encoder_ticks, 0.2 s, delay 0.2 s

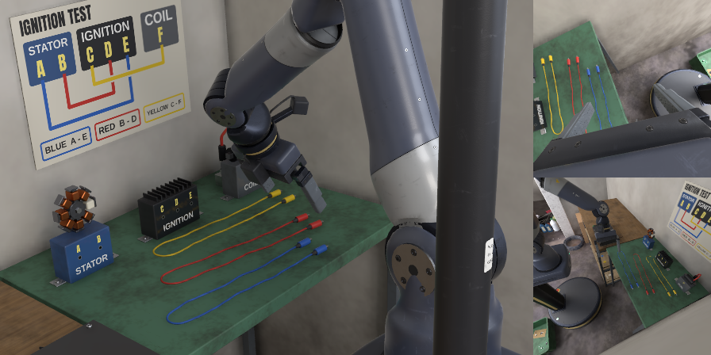R joints 3 26 100 -36 58 110, 443 -133 210, -1 -50 -86, -100 4 -1, 110. Torso joints 514. Base. Camera -432 758 774, 67 -64 -39, -71 -71 -5
2084,2348,3190,1634,2709,3301,110,514,0,0,2048

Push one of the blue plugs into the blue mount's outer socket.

2085,2348,3191,1635,2708,3300,110,514,34,-44,2049
